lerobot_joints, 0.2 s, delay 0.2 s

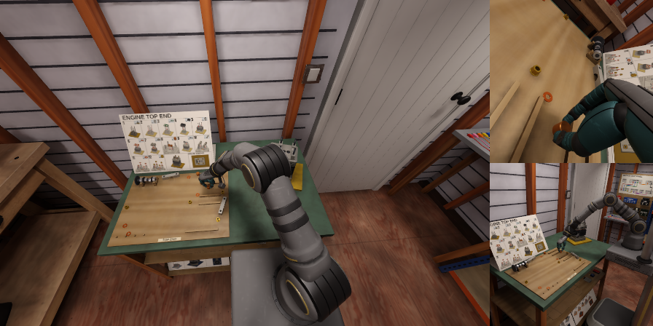R joints -26 47 -2 91 64 32 -104, 480 293 53, 1 0 -100, 25 97 0, 5, tips 13 27 104, 13 51 105, 5 38 53. Torso joints 577. Base. Camera 17 150 746, 65 -4 -76, -6 -100 0
{"j1.pos": -26.1, "j2.pos": 47.5, "j3.pos": -1.5, "j4.pos": 90.9, "j5.pos": 64.0, "j6.pos": 32.1, "j7.pos": -103.6, "grip.pos": 6, "thumb_x.pos": 13.0, "thumb_y.pos": 27.2, "thumb_z.pos": 103.8, "index_x.pos": 13.0, "index_y.pos": 51.0, "index_z.pos": 105.5, "middle_x.pos": 5.5, "middle_y.pos": 38.0, "middle_z.pos": 52.8, "t1.pos": 576.7, "forward.pos": 0.0, "left.pos": 0.0, "turn_left.pos": 0.0}

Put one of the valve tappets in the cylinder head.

{"j1.pos": -26.3, "j2.pos": 47.5, "j3.pos": -1.6, "j4.pos": 90.8, "j5.pos": 63.9, "j6.pos": 32.2, "j7.pos": -103.4, "grip.pos": 0, "thumb_x.pos": 13.8, "thumb_y.pos": 39.5, "thumb_z.pos": 99.7, "index_x.pos": 15.1, "index_y.pos": 37.8, "index_z.pos": 101.0, "middle_x.pos": 5.4, "middle_y.pos": 37.5, "middle_z.pos": 53.4, "t1.pos": 576.7, "forward.pos": -0.6, "left.pos": 91.9, "turn_left.pos": -0.1}
